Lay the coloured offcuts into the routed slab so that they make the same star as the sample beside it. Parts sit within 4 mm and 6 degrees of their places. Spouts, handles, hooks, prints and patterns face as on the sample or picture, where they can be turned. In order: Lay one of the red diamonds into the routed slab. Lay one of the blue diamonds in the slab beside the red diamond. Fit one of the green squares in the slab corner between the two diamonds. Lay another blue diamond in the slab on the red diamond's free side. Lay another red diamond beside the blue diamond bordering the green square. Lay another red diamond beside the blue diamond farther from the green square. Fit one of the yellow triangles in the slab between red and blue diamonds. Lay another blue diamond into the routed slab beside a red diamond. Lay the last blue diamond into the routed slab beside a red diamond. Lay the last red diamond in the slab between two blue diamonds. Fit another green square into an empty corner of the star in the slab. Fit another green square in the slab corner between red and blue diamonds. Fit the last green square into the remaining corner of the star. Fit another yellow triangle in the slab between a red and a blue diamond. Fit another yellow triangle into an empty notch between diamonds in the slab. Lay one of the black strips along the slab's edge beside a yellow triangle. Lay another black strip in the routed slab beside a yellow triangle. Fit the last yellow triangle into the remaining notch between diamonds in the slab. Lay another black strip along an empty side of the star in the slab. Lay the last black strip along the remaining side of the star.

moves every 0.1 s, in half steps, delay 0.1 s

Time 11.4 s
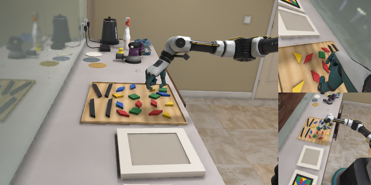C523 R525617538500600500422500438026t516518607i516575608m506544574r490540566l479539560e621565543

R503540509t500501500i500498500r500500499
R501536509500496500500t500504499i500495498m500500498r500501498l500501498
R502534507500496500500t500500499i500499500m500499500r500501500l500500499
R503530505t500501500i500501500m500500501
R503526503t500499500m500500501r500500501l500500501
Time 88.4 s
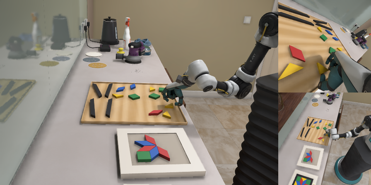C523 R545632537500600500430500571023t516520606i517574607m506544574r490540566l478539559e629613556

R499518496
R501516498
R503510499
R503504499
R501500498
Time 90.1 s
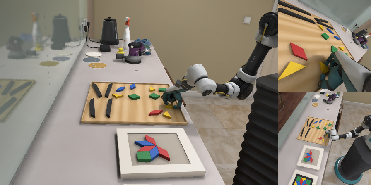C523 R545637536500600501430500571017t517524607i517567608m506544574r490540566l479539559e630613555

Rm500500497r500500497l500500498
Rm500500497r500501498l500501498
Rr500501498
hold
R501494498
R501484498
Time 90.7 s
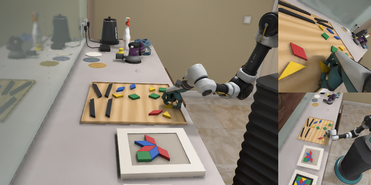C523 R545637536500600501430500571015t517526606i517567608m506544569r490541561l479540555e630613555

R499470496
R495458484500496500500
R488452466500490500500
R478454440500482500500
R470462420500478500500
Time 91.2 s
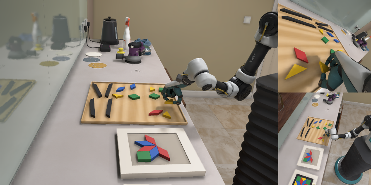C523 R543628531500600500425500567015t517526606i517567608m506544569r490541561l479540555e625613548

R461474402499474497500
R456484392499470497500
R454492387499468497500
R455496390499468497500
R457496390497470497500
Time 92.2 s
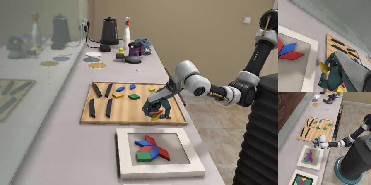C523 R522625481506600500403505524015t517526606i517567608m506544569r490541561l479540555e612603510

R457496390499470497500
R458498393499470497500
R462504401499472497500
R465508410498474499500
R472514427498480499500
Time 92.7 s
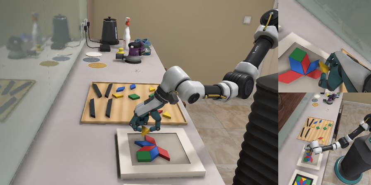C523 R512625456509600502400509500015t517526606i517567608m506544569r490541561l479540555e602589496

R477514442497484501500
R486512461497488501500
R493508477
R498504489
R501500496500500500500
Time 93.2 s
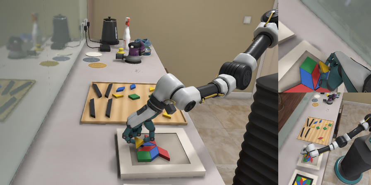C523 R507629444509600502401509489015t517526606i517567608m506544569r490541561l479540555e595577490

hold
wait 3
R504496501
R505494504
hold
hold
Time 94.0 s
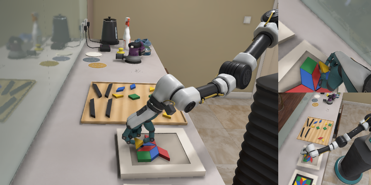C523 R507629444509600502401509489015t517526606i517567608m506544569r490541561l479540555e595577490

hold
R503504499503500499500
R503508499505502497500
R503510499
R503508499502500501500
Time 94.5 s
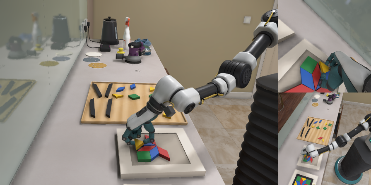C523 R507631444510599504401510490015t517526606i517567608m506544569r490541561l479540555e594575489

R506506500
hold
hold
hold
Rt500501500i500499500
Rt500499500i500501500
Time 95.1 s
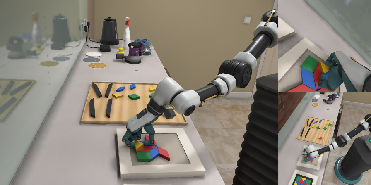C523 R507632444510599504401510489015t517526606i517567608m506544569r490541561l479540555e594575489

Rt500496501i500503500
Rt500495500i500504500
Rt500497500m500500501r500500501
Rm500500503r500500502l500500502
Rm500500504
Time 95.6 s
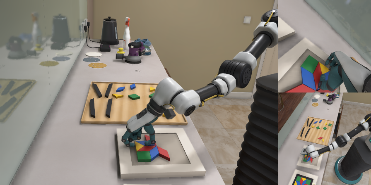C523 R507632444510599504401510489021t517521607i517571608m506544569r490541562l479540555e594575489

Rm500500504r500500502
R506498500r500500502l500500502
R508496501r500500502
R508496501m500500501
Rr500499501l500499501
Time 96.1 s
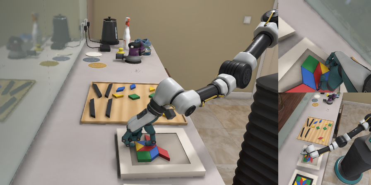C523 R508632445510599504401510489021t517521607i517571608m506544574r490541565l478540559e595576489

R504496499
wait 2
R502482501
R503470505
R502468526500504500500
R502476551500508500500t499499500i499502500
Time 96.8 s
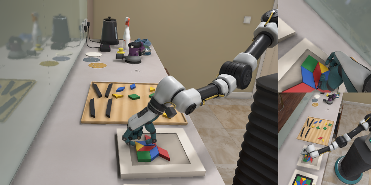C523 R508630445509599504401510489021t517521607i517571608m506544574r490540566l478539559e595577489

R498484580500512500500
R496488598500514500500
R496492611500516500500
R494494616499516502500
R496494619501516503500
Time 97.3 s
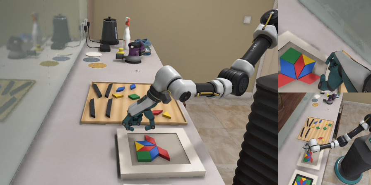C523 R507626464510599503400510499023t516520607i516573608m506544574r490540566l478539559e597588499

R496496619501516503500
R496496619501518503500
R496496619499518504500
R496496619499516504500
R495496621499516502500
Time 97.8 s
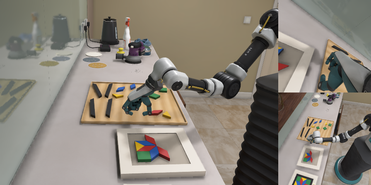C523 R505626495507600501401507514023t516520607i516573608m506544574r490540566l478539559e598599523

R495496621501518503500
R494496616501518503500
R496496617501518503500
R496496619501516504500
R496496619501516504500
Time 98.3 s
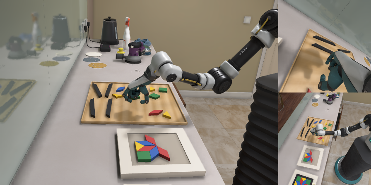C523 R503626522505600500404505527023t516520607i516573608m506544574r490540566l478539559e597600542

R496496619501516503500
R496494619499518502500
R496496619499518502500
R496496619501518504500
R494496618501516504500
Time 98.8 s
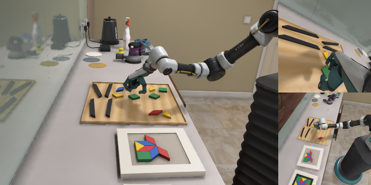C523 R501626554503600499409503542023t516520607i516573608m506544574r490540566l478539559e598592574

R494498616501516504500
R495500614501516503500
R496508606501516503500
R496512594502514501500
R498518575502512501500
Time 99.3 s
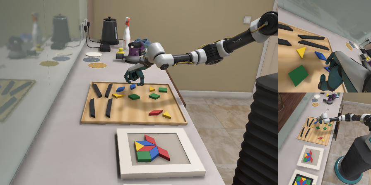C523 R499628582500600500416500554023t516520607i516573608m506544574r490540566l478539559e599579591

R500520557500508500500
R500518538500506500500
R500514525
R501506511
hold
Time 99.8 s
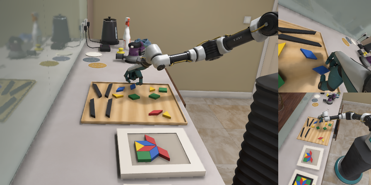C523 R498632593500600500419500558023t516520607i516573608m506544574r490540566l478539559e600578593

hold
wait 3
R501496496
hold
R501496496
hold
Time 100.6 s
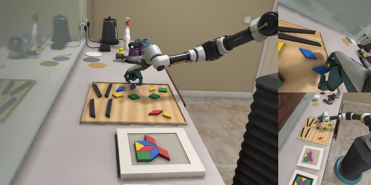C523 R498633593500600500419500558023t516520607i516573608m506544574r490540566l478539559e600578592

hold
hold
R503504499
R504512499502502501500
R503516499
R503514499
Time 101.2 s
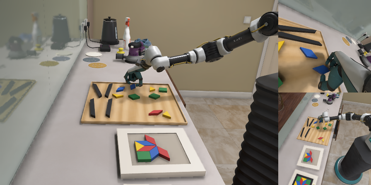C523 R499635593500600501419500559023t516520607i516573608m506544574r490540566l478539559e600580591

R503510499
hold
R501498498
hold
Rt501505500i501494500
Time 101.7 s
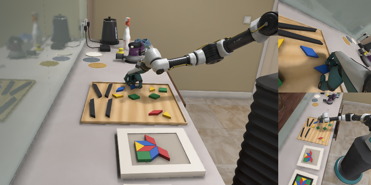C523 R498637593500600501419500559023t516520607i516573608m506544574r490540566l478539559e600581590

hold
Ri501494500
Ri501494500
Rt500498499i500499499
Rt500500499i500497498m500500499r500500499l501500499
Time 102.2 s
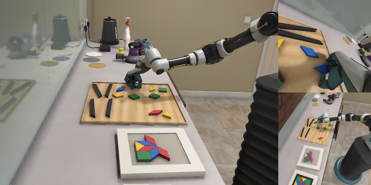C523 R498637593500600501419500559016t517524607i518566609m506544574r490540566l478539559e600581589

Rt500503498i500497497m500500497r500500497l501500497
Rt500504499
R503496499t500505499i500496499m500500497r500500497
Ri501495499m500500497r500500497l501500498
Rt500503499m500500497l501501498
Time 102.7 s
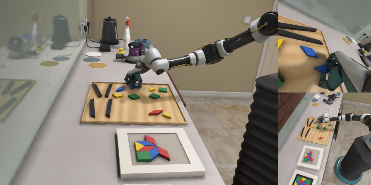C523 R499637593500600501419500559015t517525606i517567607m506544571r490540562l479539556e600581589

Ri501494498m500500497r500500497l500501498
Rm500500497r500500497l500500498
R503494499
R503484499m500500497r500501498l500501498
R503470497
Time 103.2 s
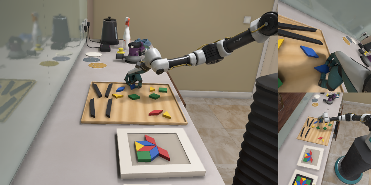C523 R499637593500600501419500559015t517526606i517567608m506544566r491540558l479540553e600581590

R505456485
R508450469m500501498r499501499l500501499
R513452443
R516460421
R519472401r500501499l500500499
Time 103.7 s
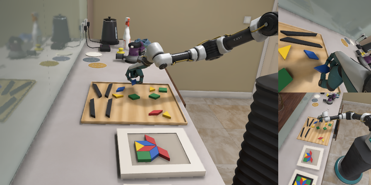C523 R501626584500600501419499559015t517526606i517567608m506545563r490541557l478542552e600578592

R522484391
R524490386
R525494384500502500500
R522496385
R524498386
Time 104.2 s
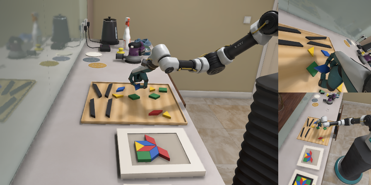C523 R505624560500600501420499560015t517526606i517567608m506545563r490542556l478542551e600591578

R525498384
R524498386
R523498388
R524498386500502500500
R524498386
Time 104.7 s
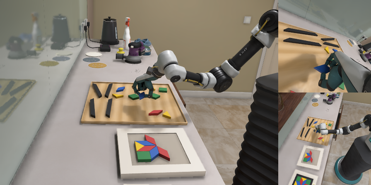C523 R511625530500600501420499560015t517526606i517567608m506545563r490542556l478542551e602604544

R524496386
R524496386
R525496388
R525498388
R526498386498502499500
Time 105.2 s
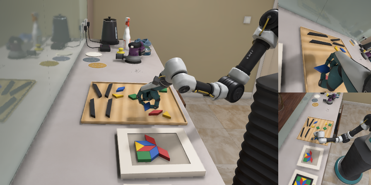C523 R516625505500600501421499561015t517526606i517567608m506545563r490542556l478542551e605604522

R526498386
R523496388
R525498388
R524500390
R523506400
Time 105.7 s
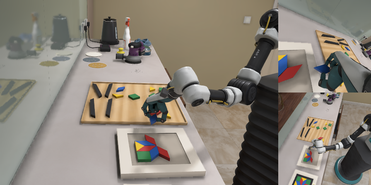C523 R522625475500600501421500562015t517526606i517567608m506545563r490542556l478542551e610596498

R519510412
R515512429
R513514443499502502500
R511512461
R509510473
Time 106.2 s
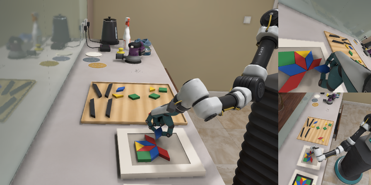C523 R525628459500600501422499562015t517526606i517567608m506545563r490542556l478542551e611590489

hold
R504500495
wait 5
R504496501
hold
hold
R502496501
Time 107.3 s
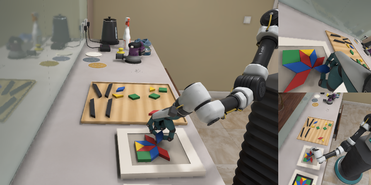C523 R526630457500600500422499562015t517526606i517567608m506545563r490542556l478542551e611588488

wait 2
R503504499501498496500
R503512499502496494500
R502518501
R504516501
R502510501
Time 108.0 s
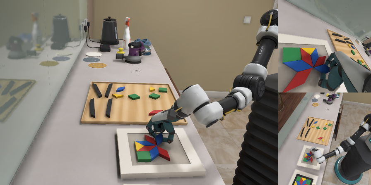C523 R526633457502600501421501561015t517526606i517567608m506545563r490542556l478542551e610588488

hold
R500498500
Rt499502499i501496499r500501500
Rt499501500i500498500
R503496499t500499500i500501500r500499500
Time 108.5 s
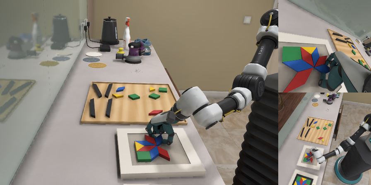C523 R525634457502600501421501561015t517526607i517567608m506545563r490542556l478542551e610588488

Rt500496500i499503499r500499500
Rt500495501i500504499
Rt500496500
Rt500499499i500503500m500499504r500499502l500499503
Rm500498507r500499506
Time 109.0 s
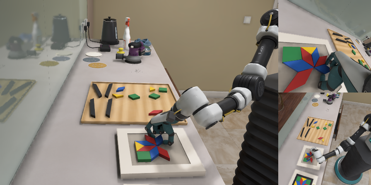C523 R525634457502600501421501561022t517521607i517571607m506545563r490542556l478542551e610588488

Rm500498507r500500505l501498506
Rm500500506r500500503l501499503
Rm500501504r500500502l500500502
Rm500501503r500500502l500500502
hold
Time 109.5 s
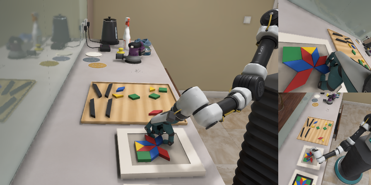C523 R525634457502600501421501561022t517521606i517572607m506543573r490541562l478540556e610588488

Rm500500501r500500502
R503490499m500500501r500500502l500500502
R503478499
R499466510500498500500r500500502
R494464530500496500500
R483470556500494500500t499499500i499501500l501499500
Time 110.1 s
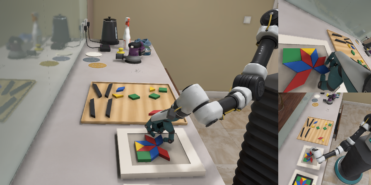C523 R525630458502600501420501560022t517521606i517572607m506544574r490541566l478540559e610589489

R476476576500492500500
R469482593500490500500
R468490601500488500500
R466494607500488500500
R465494609499488502500
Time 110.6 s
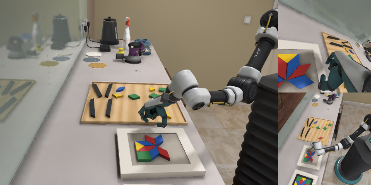C523 R518626478502600501416501554023t516520606i516573608m506544574r490541566l479539559e606597503

R465494609499488502500
R465496609499488502500
R465496609502488501500
R465496611502488501500
R465496609500488500500
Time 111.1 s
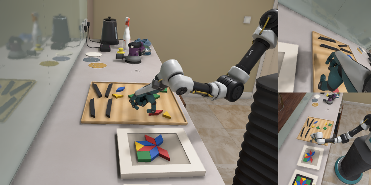C523 R509626502502600501411501546023t516520606i516573608m506544574r490541566l479539559e602601521

R465496611499488502500
R465494611499488502500
R465494609499490502500
R464494608499488502500
R464496608499488502500
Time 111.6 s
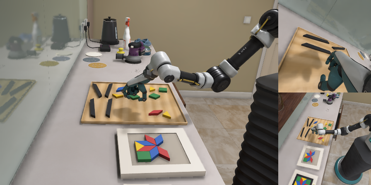C523 R500626529501600501407501537023t516520606i516573608m506544574r490541566l479539559e596600546

R465496609499488502500
R467496611500488500500
R465496611500488500500
R464498608499490502500
R468504601499490502500
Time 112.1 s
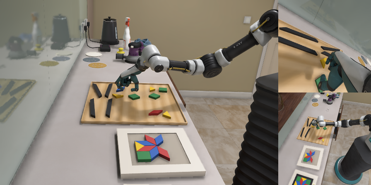C523 R490626558501600500403501526023t516520606i516573608m506544574r490541566l479539559e591588571

R471512592499490502500
R476516576499492502500
R482518559502494501500
R488516542502496501500
R493516527502496501500
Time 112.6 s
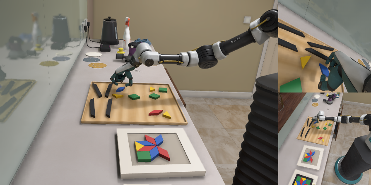C523 R483630578501600500402500519023t516520606i516573608m506544574r490541566l479539559e588582575

R497510514
hold
hold
hold
hold
hold
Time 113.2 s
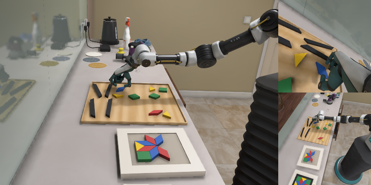C523 R482633581500600500402500518023t516520606i516573608m506544574r490541566l479539559e587581574

R503494497
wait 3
R504504499
R505512497
R505518497
R504514499
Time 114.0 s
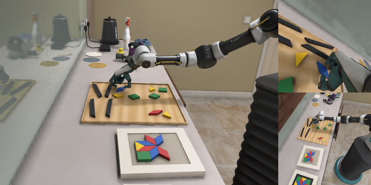C523 R482635581500600500402500518023t516520606i516573608m506544574r490541566l479539559e587582573

R503508499
R503504499
hold
hold
hold
